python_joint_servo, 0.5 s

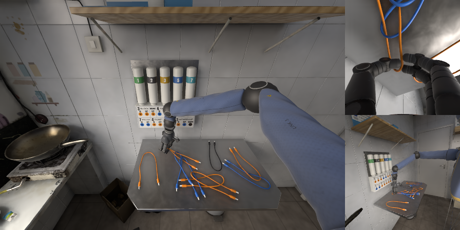R joints 96 6 -115 83 -60 7 16, 817 140 64, 6 10 -99, -88 47 0, 0, tips 0 -14 159, 15 9 161, -15 9 161. Torso joints 713. Base. Head 7 31. Camera 149 9 772, 85 11 -52, 13 -99 0
arm.servo_j([1.676, 0.108, -2.000, 1.444, -1.054, 0.118, 0.278])
arm.gripper.move(0.000)
arm.move_thumb(0.000, -0.014, 0.159)
arm.move_index(0.015, 0.009, 0.161)
arm.move_middle(-0.015, 0.009, 0.161)
torso.move(0.713)
base.move(0.000, 0.000, 0.000)
head.move(0.130, 0.537)

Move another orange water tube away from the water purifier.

arm.servo_j([1.816, 0.189, -1.934, 1.576, -1.141, 0.200, 0.324])
arm.move_thumb(0.000, -0.010, 0.157)
arm.move_index(0.015, 0.006, 0.159)
arm.move_middle(-0.015, 0.005, 0.159)
head.move(0.129, 0.538)
